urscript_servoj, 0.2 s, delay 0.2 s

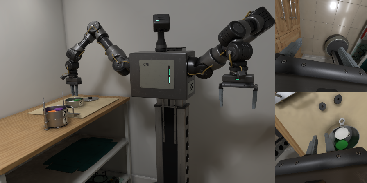R joints 29 139 -82 118 -36 21 -94, 70 -670 974, 0 0 -100, -6 -100 0, 22. L joints -27 132 25 105 -70 33 130, 452 475 1082, 0 0 -100, 0 -100 0, 110. Torso joints 696. Base. Camera 1528 587 1368, -87 -45 -21, -45 89 -4
servoj([0.4978, 2.4309, -1.4235, 2.0542, -0.6341, 0.3685, -1.6324]) # right
rq_move(203) # right
servoj([-0.4638, 2.3061, 0.4343, 1.8382, -1.2289, 0.5776, 2.2727]) # left
rq_move(0) # left
set_torso([0.696])
set_base([0.000, 0.000, 0.0000])

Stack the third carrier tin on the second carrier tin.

servoj([0.5727, 2.4836, -1.6188, 2.0109, -0.5929, 0.3804, -1.7703]) # right
servoj([-0.4667, 2.3078, 0.4345, 1.8357, -1.2278, 0.5776, 2.2722]) # left
set_base([0.000, 0.000, 0.0003])
